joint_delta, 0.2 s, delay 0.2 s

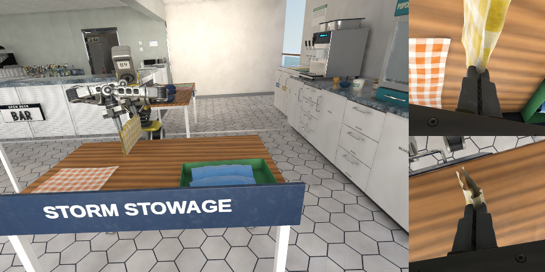R joints 106 6 -77 112 107 -85 109, 256 87 999, 0 21 -98, -1 98 21, 2. L joints 104 15 -88 74 84 -104 56, 536 88 999, 21 21 -95, -1 98 22, 2. Torso joints 320. Base. Camera 1621 593 1377, -93 -4 -38, -2 100 -6

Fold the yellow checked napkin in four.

R487417490429443566510498 L542575420562509500468498 B500500500
